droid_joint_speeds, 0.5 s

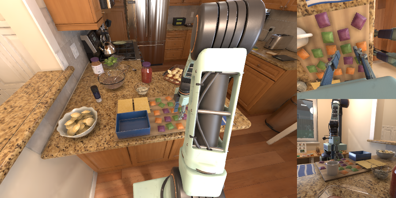R joints 11 25 -10 114 7 42 58, 439 -147 980, 0 1 -100, -99 -11 0, 54. Torso joints 412. Base. Camera 2 122 1553, 72 -12 -68, -16 -99 0

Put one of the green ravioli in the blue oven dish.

[-0.01, 0.04, 0.01, 0.01, 0.01, -0.05, 0.00, 0.61, 0.000, 0.000, 0.000, 0.000]
